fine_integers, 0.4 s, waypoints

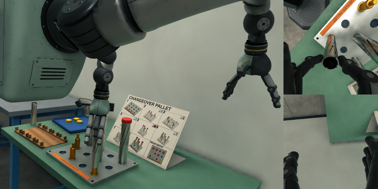R 562 -426 425, 35 0 -94, 1 100 0, 126, tips 0 -75 145, 23 74 147, 0 74 147, -23 74 147. L 358 53 186, -2 -1 -100, 77 63 -2, 25, tips 0 21 144, 23 -87 141, 0 -21 146, -23 -79 144. Base. Camera -223 -625 524, 76 62 -18, 65 -75 12
56210,-42621,42533,92,27856,46,12610,0,-7533,14508,2303,7366,14673,0,7366,14673,-2303,7365,14673,35780,5328,18639,-13380,-28302,199,2462,0,2143,14398,2303,-8677,14149,0,-2089,14581,-2303,-7895,14433,0,0,0

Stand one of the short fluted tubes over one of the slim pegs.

56249,-42609,42516,91,27867,34,12610,0,-7528,14510,2303,7361,14675,0,7361,14675,-2303,7361,14675,35775,5322,15931,-13396,-28309,206,1000,0,-587,13064,2303,-8890,14001,0,2043,12205,-2303,-7858,14450,-3,-5,-5
